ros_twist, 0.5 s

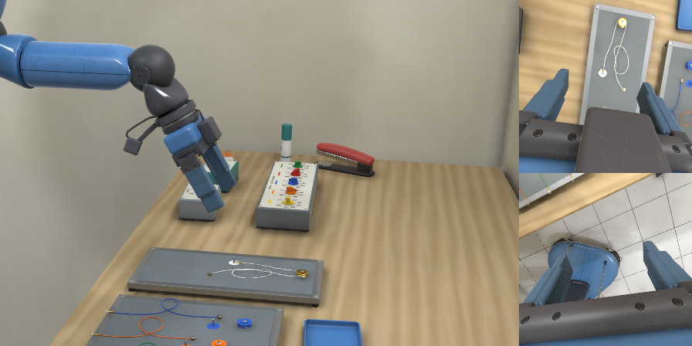R 428 -109 210, 18 6 -98, 41 -91 2, 94. L 400 393 140, 41 29 -87, 58 -81 0, 94. Base. Camera 1263 -410 561, -66 68 -31, 71 70 3

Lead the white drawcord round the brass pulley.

finished: true
